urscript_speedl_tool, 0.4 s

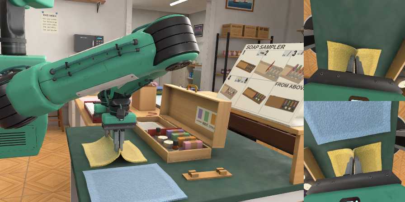R -102 329 891, 0 100 1, -94 1 -34, 5. L -162 328 1045, 0 100 -1, 94 0 34, 4. Base. Camera 379, 1 17 98, 100 -5 0

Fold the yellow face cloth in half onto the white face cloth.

speedl(in_tool([-0.006, -0.009, -0.114, 0.00, 0.00, -0.02]), a=5) # right
rq_move(248) # right
speedl(in_tool([0.005, 0.007, -0.114, 0.00, 0.00, -0.02]), a=5) # left
rq_move(250) # left
set_base([0.000, 0.000, 0.000])
